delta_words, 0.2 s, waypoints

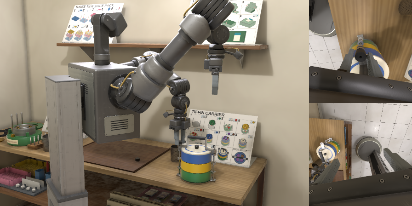R 236 200 1326, 0 100 0, -20 0 -98, 110. L 130 530 1700, 0 100 0, 72 0 69, 33. Camera 715, 0 19 98, 100 0 0

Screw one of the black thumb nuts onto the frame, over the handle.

R away 1 tipaway 0 L right 0 ccw 28
